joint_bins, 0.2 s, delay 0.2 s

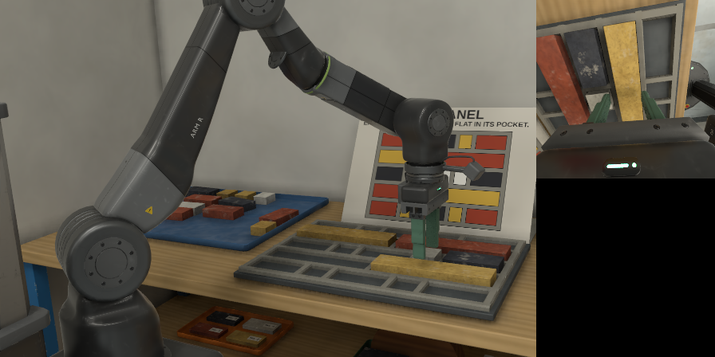R joints 33 43 76 0 61 -119, 487 -350 69, 0 0 -100, -100 6 0, 55. Torso joints 429. Base. Camera -540 -657 440, 83 51 -22, 51 -86 -6

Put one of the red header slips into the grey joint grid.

114 126 129 128 129 172 143 128 128 128 128
